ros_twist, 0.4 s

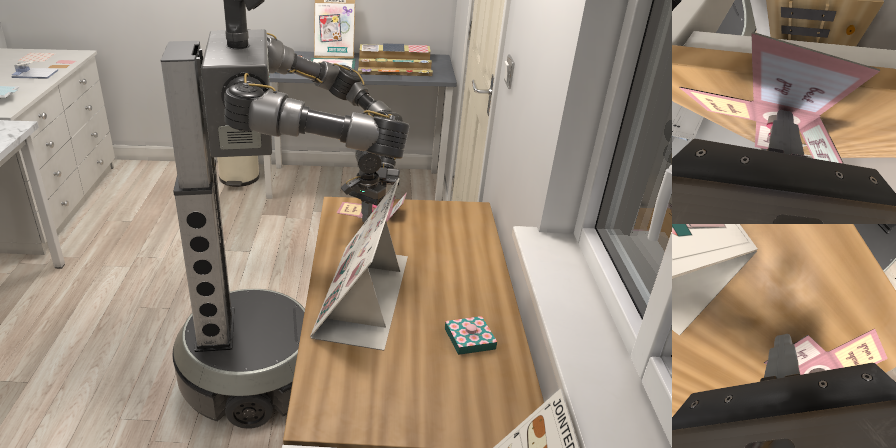R 417 -139 796, 0 -1 -100, -71 70 -1, 0. L 484 17 757, -22 -63 -74, 94 -34 0, 0. Camera 149 -1856 1855, 8 84 -53, 100 -10 0

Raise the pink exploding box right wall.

right_twist: {linear: {x: -0.013, y: -0.036, z: -0.085}, angular: {x: 0.00, y: 0.00, z: 0.00}}
right_gripper: {position: 0.000}
left_twist: {linear: {x: 0.000, y: 0.000, z: 0.000}, angular: {x: 0.00, y: 0.00, z: 0.00}}
left_gripper: {position: 0.001}
